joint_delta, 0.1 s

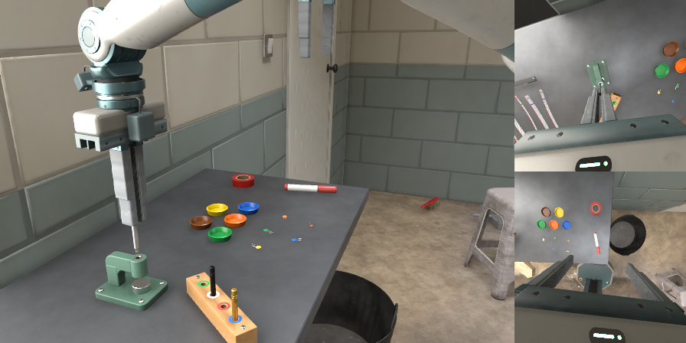R joints 118 13 -91 85 -63 98 -107, 574 4 356, 0 0 -100, 0 -100 0, 128. L joints -51 128 27 74 122 -69 4, 630 580 144, 0 0 -100, 0 -100 0, 7. Torso joints 693. Camera 174 1002 410, 47 -82 -32, -87 -49 -1

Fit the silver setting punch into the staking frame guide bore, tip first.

L497498499504498506503493
